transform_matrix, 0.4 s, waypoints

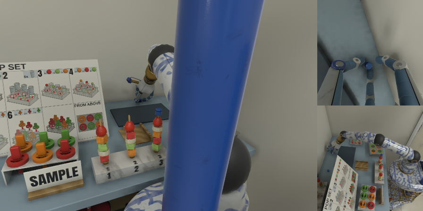R 809 -132 22, 57 9 -82, 56 -77 30, 31, tips 0 -23 146, 21 12 147, -21 12 147. Base. Camera -178 248 438, 82 -41 -40, -43 -90 5
matrix: 0.600 0.565 0.567 0.809 0.634 -0.767 0.093 -0.132 0.488 0.304 -0.818 0.022; gripper: 0.031; thumb: 0.000 -0.023 0.146; index: 0.021 0.012 0.147; middle: -0.021 0.012 0.147
base: 0.000 0.000 0.000

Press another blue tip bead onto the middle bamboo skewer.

matrix: 0.599 0.563 0.569 0.810 0.634 -0.768 0.092 -0.133 0.489 0.306 -0.817 0.019; gripper: 0.020; thumb: 0.000 -0.019 0.147; index: 0.015 0.008 0.147; middle: -0.016 0.009 0.147
